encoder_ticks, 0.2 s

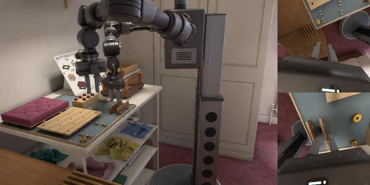R joints 90 -10 -112 95 -69 -2 -54, 408 46 79, 0 0 -100, 93 -36 0, 30. L joints 126 57 -125 121 -77 14 94, 430 400 255, 0 0 -100, -83 -56 0, 24. Torso joints 780. Base. Camera 167 1342 575, 8 -94 -33, -100 -7 -3
3069,1939,777,3132,1267,2023,1431,30,3480,2698,622,3427,1173,2205,3113,24,780,0,0,2048

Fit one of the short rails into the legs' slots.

3053,1935,763,3108,1277,2016,1413,30,3479,2697,622,3426,1173,2205,3112,24,780,0,0,2048
